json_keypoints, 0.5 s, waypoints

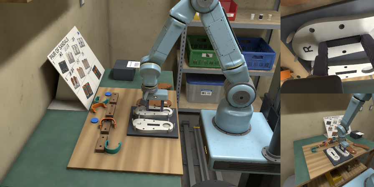R 427 1 51, 0 0 -100, -100 1 0, 51. Camera 412 987 718, 5 -86 -52, -100 -6 2
{"arm": {"points": [427.9, 0.7, 171.3, 462.8, 0.3, 51.1, 392.0, 1.1, 51.4]}}

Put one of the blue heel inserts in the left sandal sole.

{"arm": {"points": [429.1, 0.8, 171.1, 465.8, 0.1, 50.9, 391.0, 1.0, 51.3]}}
